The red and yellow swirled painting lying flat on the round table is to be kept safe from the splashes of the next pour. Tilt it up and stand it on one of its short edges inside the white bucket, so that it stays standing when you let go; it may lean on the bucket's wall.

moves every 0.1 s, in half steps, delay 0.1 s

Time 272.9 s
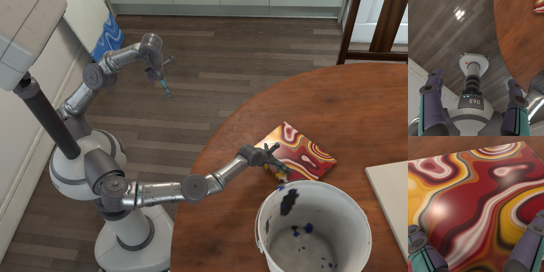C555 R542791425565569532548495412083t500427578i508573580m492573580e467759381 L443720456500600500559500419083t500550596i508451597m492451597e396705459

R486508506497496500500 L500502500
R475508513497494500500
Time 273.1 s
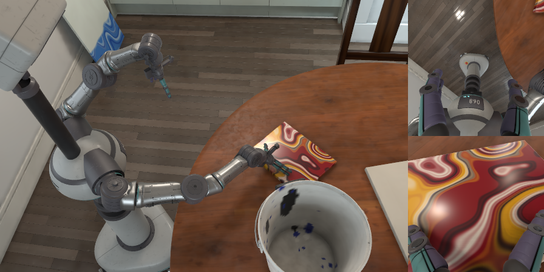C555 R541791425565569533549496413083t500427578i508573580m492574579e467759380 L443720456500600500559500419083t500550596i508451597m492451597e396705459

R460508520497490500500
R449506527496488499500m500499501
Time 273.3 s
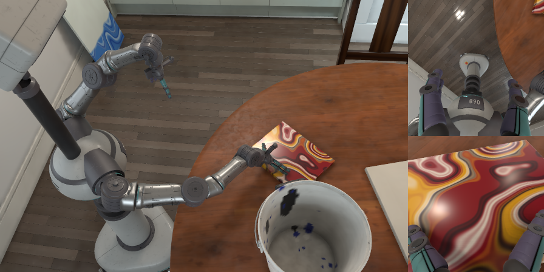C555 R539792426564569534550496413083t500427579i508573580m492574579e467760378 L443720456500600500559500419083t500550596i508451597m492451597e395705460

R441506530496486499500
R434508534499482499500
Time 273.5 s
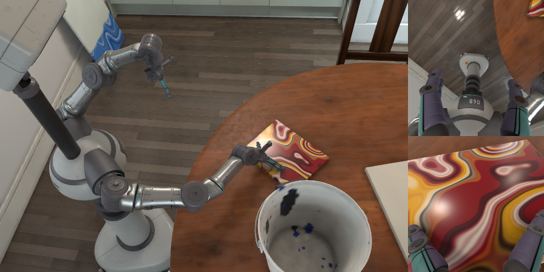C555 R532791429562569537554496416083t500427579i508573580m492574579e467760373 L443720456500600500559500419083t500550596i508451597m492451597e395705460

R430508536499482499500m500499501
R428506538496482499500e495516487
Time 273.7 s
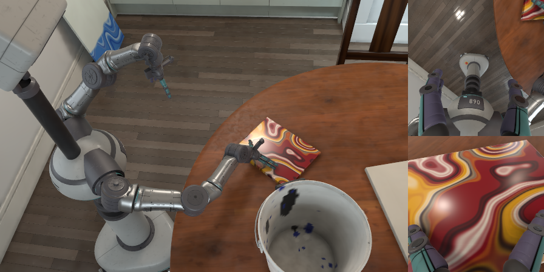C555 R527791432560569540558496419083t500427579i508573580m492574579e467761371 L443720456500600500559500419083t500550596i508451597m492451597e395705460

R428506538496480499500t500499499m500498502e497514494
R427508539497480497500
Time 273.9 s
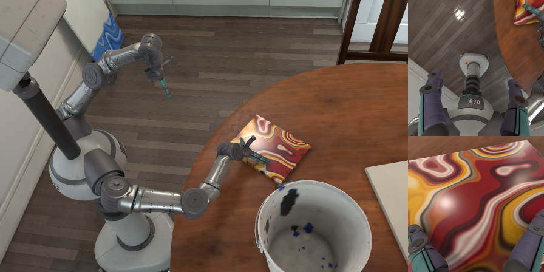C555 R520791436558569543563496422083t500427579i508573580m492574579e467762369 L443720456500600500559500419083t500550596i508451597m492451597e395705460

R428508538497482497500
R428506538497482500500t500499499
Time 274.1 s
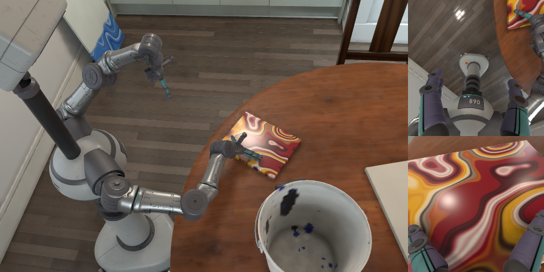C555 R512791440555569547568496427083t500427579i508573580m492573580e467763369 L443720456500600500559500419083t500550596i508451597m492451597e396705460

R430508539497482500500
R437506534497484497500
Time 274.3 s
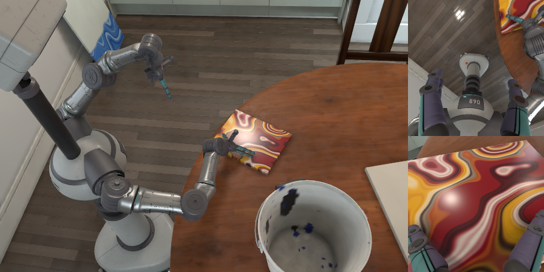C555 R505791444552570550572496431083t500427579i508573580m492573580e467763369 L443720456500600500559500419083t500550596i508451597m492451597e396705460

R446506530497486497500
R459508522499488499500e498512511
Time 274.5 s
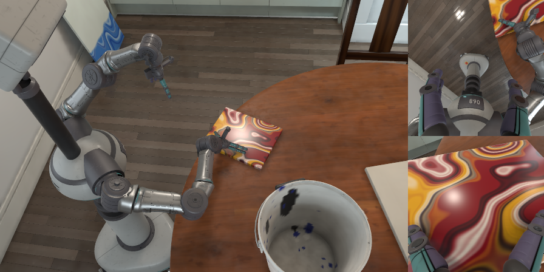C555 R498791447549569553576496435083t500427579i508573580m492573580e467763370 L443720456500600500559500419083t500550596i508451597m492451597e396705460

R472506516499492499500e496514507
R483506509e497508506
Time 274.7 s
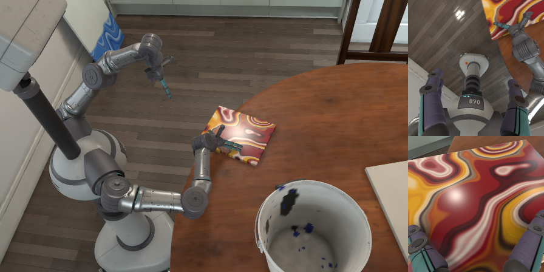C555 R494792450547569555579496438083t500427578i508573580m492573580e466764371 L443720456500600500559500419083t500550596i508451597m492451597e396705459

hold
hold
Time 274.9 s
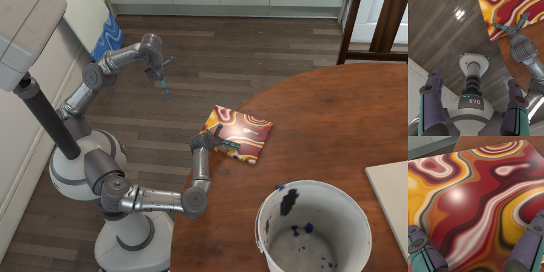C555 R492791451546569555579496439083t500427578i508573580m492573580e466765372 L443720456500600500559500419083t500550596i508451597m492451597e396705460

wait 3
Rm500498501
Rm500498500
Rm500499500
R499504501m500499500 L499496501
R499490501m500499499e499486501 L499484501e501484499
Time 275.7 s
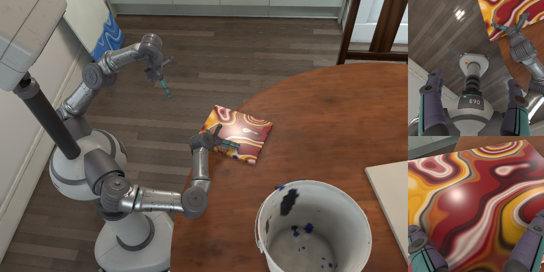C555 R492791451546570555579496439083t500427578i508573580m492573580e466765372 L443720456500600500559500419083t500550596i508451597m492451597e396705459

R497472500m500500499e500470500 L500466500e501468499
R499456501e500458500 L500454500e504460493
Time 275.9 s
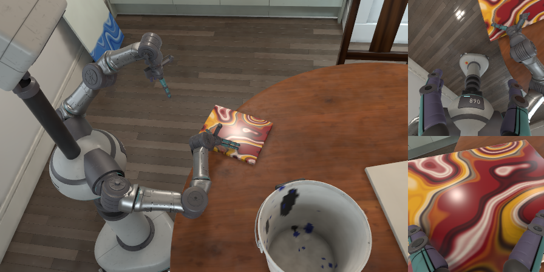C555 R492791451546570555580496440083t500427578i508573580m492572581e466764372 L443718456500600500559500419083t500550596i508451597m492451597e396704459

R500450500e500454500 L500450500e503458484
R500452500t500500501e501454499 L500452500e501456490
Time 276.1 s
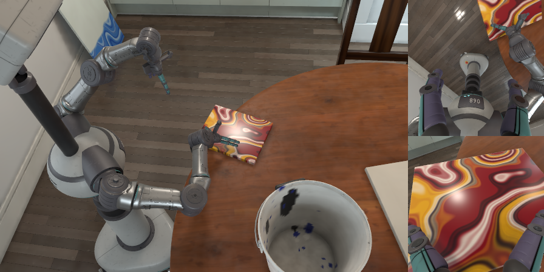C555 R492786451546570555580495440083t500426578i508573580m492571582e466759372 L443713456500600500559500419083t500550596i508451597m492451597e396700458

R500460500e499458499 L500458500e499458504
R500472500m500502498e499466499 L501472501e495460520
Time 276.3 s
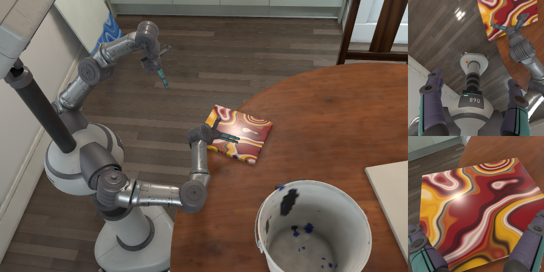C555 R492779451546570555580495440083t500428579i508573580m492571582e466752372 L443707456500600500559500419083t500550596i508451597m492451597e396692457

hold
hold
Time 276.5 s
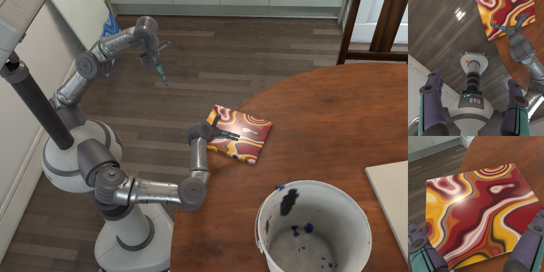C555 R492777451546570555580495440083t500427579i508573580m492571582e466750372 L443705456500600500559500419083t500550596i508451597m492451597e396690459

L499500499
hold
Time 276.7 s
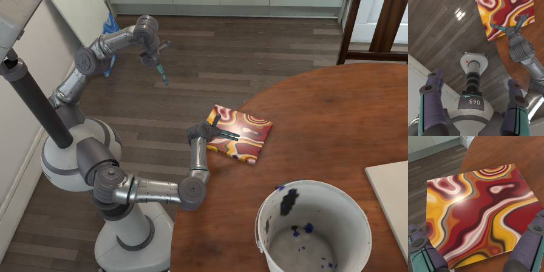C555 R492777451546570555580495440083t500427579i508573580m492572581e466750372 L444705456500600500559500419083t500550596i508451597m492451597e395689460

hold
R496496502497498492500t500502502i500498502m500499502
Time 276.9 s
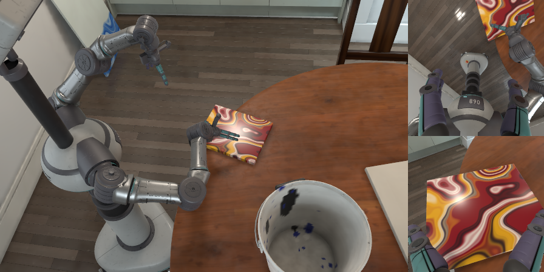C555 R492777451546570555580495440083t500427579i508573580m492573580e466750372 L443704456500600500559500419083t500550596i508451597m492451597e395690459

R490496505491498483500t500505505i500495505m500495505
R482500508486498477500t500508507i500492507m500492507
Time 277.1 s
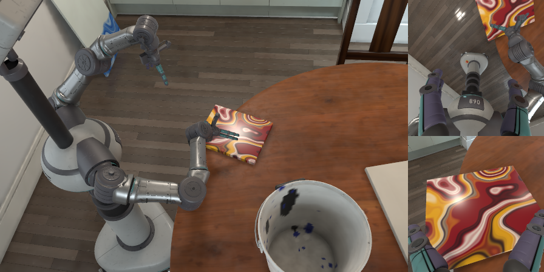C555 R491777451550568553580488441083t500429581i508570583m492571582e466749373 L443704456500600500559500419083t500550596i508451597m492451597e395689459

R475502513482496473500t500510508i500491506m500490508
R470504516482496470500t500509507m500489508
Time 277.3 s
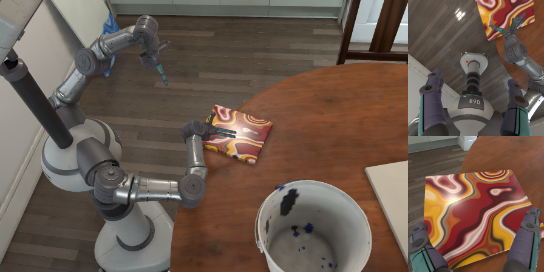C555 R489777452555567550579479442083t500433584i508565587m492567586e466750374 L443704456500600500559500419083t500550596i508451597m492451597e395689459

R468506517480496468500i500498500m500490506
R466508520480496468500t500506504i500512489m500492505
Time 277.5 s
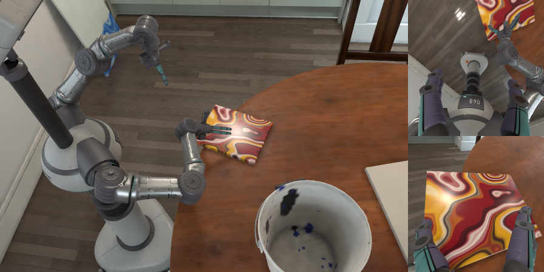C555 R486777454562564546576466445083t500439589i508560591m492561590e466750378 L443704456500600500559500419083t500550596i508451597m492451597e395689459

R463510520480496468500t500507505m500492505
R460510520480498468500t500510506m500491504e485516546
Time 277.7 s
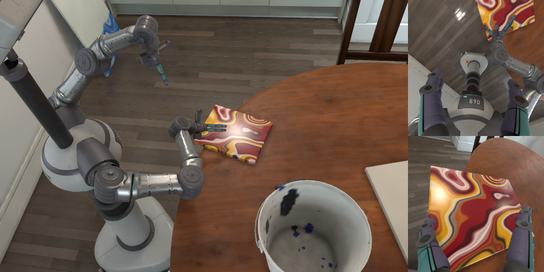C555 R481779457570558542571449451083t500443592i508567586m492555594e465751385 L443704456500600500559500419083t500550596i508451597m492451597e395689459

R460512520480498468500t500511504m500489503
R461514522482496470500t500512503m500488502
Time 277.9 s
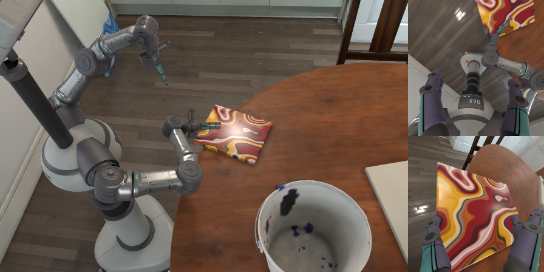C555 R478779458575553539566440454083t500447595i508570583m492550596e464752388 L443704456500600500559500419083t500550596i508451597m492451597e396690459

R463514520482496470500t500508501m500490501
R464516519480496468500t500503500m500490500
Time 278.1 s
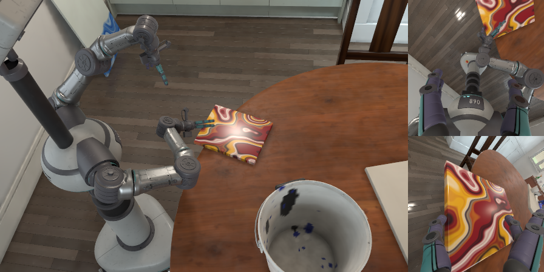C555 R474781461580547537559430460083t500455596i508571582m492543597e462753393 L443704456500600500559500419083t500550596i508451597m492451597e396690459

R466518520480496468500t500501500m500491500
R468518517480498468500t500503500m500496500
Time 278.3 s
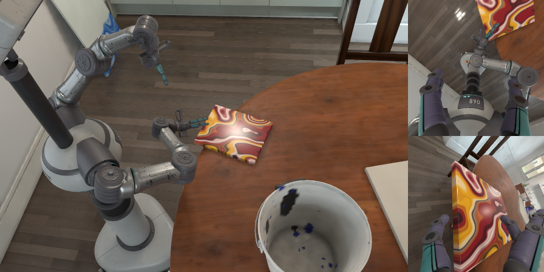C555 R470783463585539534550420467083t500457596i508572581m492537597e459754398 L443704456500600500559500419083t500550596i508451597m492451597e396690459

R471518514480498468500t500506500m500497500
R475518513482496470500t500507500
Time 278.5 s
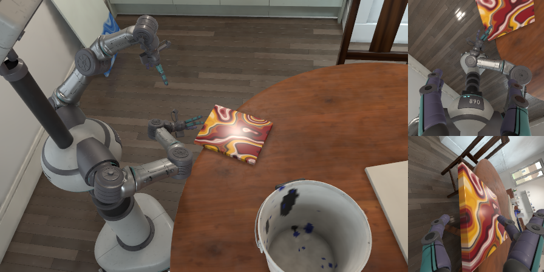C555 R466785465590529532538411475082t500460596i508572581m492534597e454756406 L443704456500600500559500419083t500550596i508451597m492451597e396690459

R482518511482496470500t500506500
R489520506480496468500
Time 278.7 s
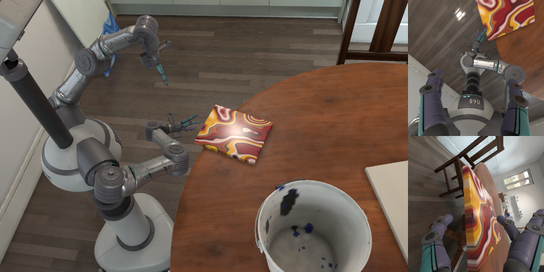C555 R464787466592523532530407480078t500463596i508572581m492533597e452756407 L443704456500600500559500419083t500550596i508451597m492451597e396690459

R494520503479496470500
R500518500482498473500t500502500
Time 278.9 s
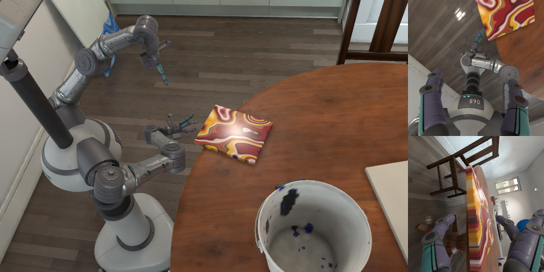C555 R463789467594514532518402488076t500465596i508572581m492533597e449758410 L443704456500600500559500419083t500550596i508451597m492451597e396690459

R504516498485498475500t500503502i500496504m500491500e485514505
R506512497488498481500t500491500i500500499m500499500e490514499
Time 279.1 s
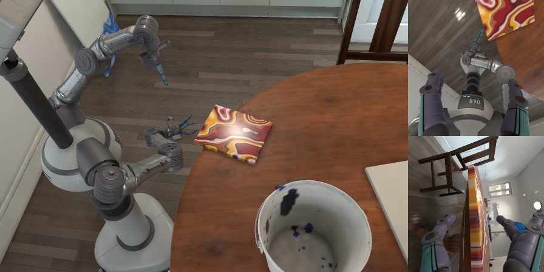C555 R463791466595506532508400495074t500466597i508572581m492533597e447759412 L443704456500600500559500419083t500550596i508451597m492451597e396690459

R507508495492498488500t500494499i500498502
R506504497497498494500t500499499i500496503
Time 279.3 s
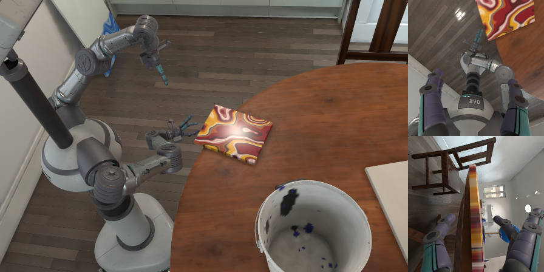C555 R464792466595501533501400500077t500461597i508569584m492530597e446761411 L443704456500600500559500419083t500550596i508451597m492451597e396690459

Rt500506499i500492505
Ri500494504
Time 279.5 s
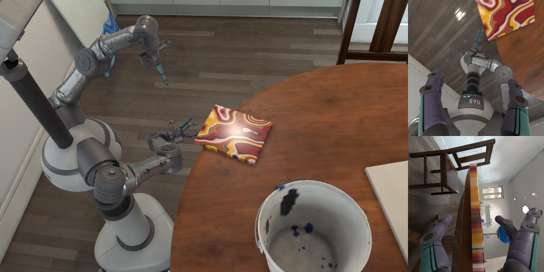C555 R465792466594500533500400500075t500463597i508566587m492531597e446761411 L443704456500600500559500419083t500550596i508451597m492451597e396690459

Rt500499500i500497501
Rt500497500i500508494
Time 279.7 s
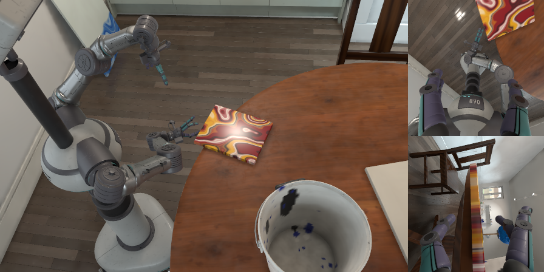C555 R465792466594500533500400500068t500466596i508560591m492532597e446761411 L443704456500600500559500419083t500550596i508451597m492451597e396690459

Ri500513488
hold
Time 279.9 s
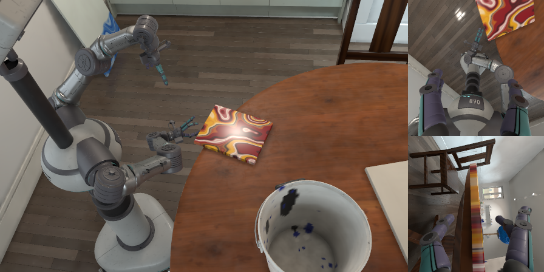C555 R465792466594500533500400500072t500464596i508562590m492532597e446761411 L443704456500600500559500419083t500550596i508451597m492451597e396690459

hold
hold
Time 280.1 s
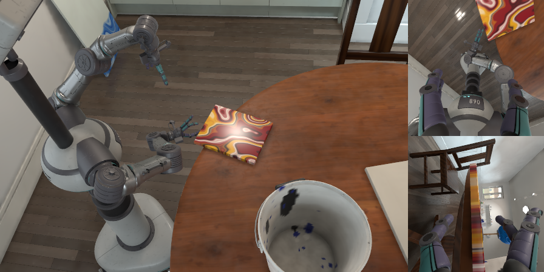C555 R465792466594500533500400500076t500463596i508569584m492532597e446761411 L443704456500600500559500419083t500550596i508451597m492451597e396690459

Ri500504496
hold
Rt500511501i500496504m500489499
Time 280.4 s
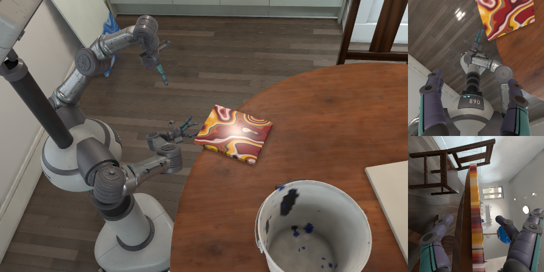C555 R465792466594500533500400500077t500463596i508570583m492532597e446761411 L443704456500600500559500419083t500550596i508451597m492451597e396690459

Rt500495500i500501499m500501500
Rt500496500i500498502
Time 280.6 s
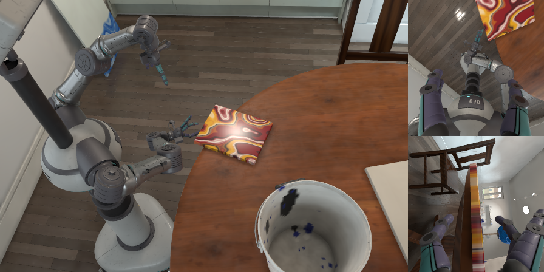C555 R465792466594500533500400500070t500467597i508570583m492527597e446761411 L443704456500600500559500419083t500550596i508451597m492451597e396690459

Rt500496499i500496503
Rt500500499i500492506
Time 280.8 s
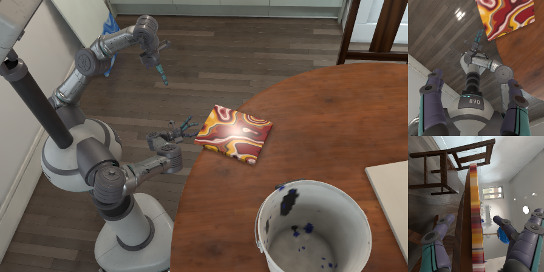C555 R465792466594500533500400500076t500462597i508570583m492530597e446761411 L443704456500600500559500419083t500550596i508451597m492451597e396690459

Rt500504500i500490507
Rt500500499i500490507
